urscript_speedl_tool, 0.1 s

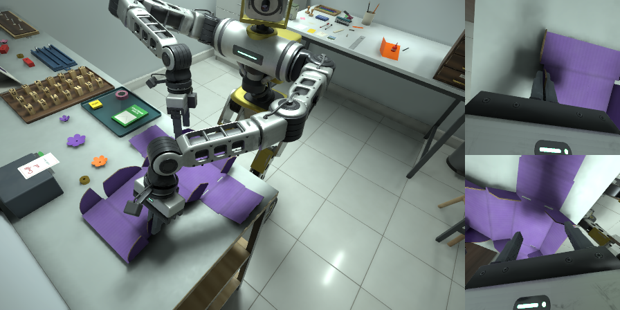R -104 518 587, 5 97 -22, 9 21 97, 84. L -135 573 296, -18 96 -22, -79 0 62, 2. Base. Camera 618, 6 72 69, 100 -9 0

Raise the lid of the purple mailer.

speedl(in_tool([0.033, 0.118, 0.013, 0.33, -0.20, 1.26]), a=5) # right
rq_move(60) # right
speedl(in_tool([0.000, 0.000, 0.000, 0.00, 0.00, 0.00]), a=5) # left
rq_move(255) # left
set_base([0.000, 0.000, 0.00])
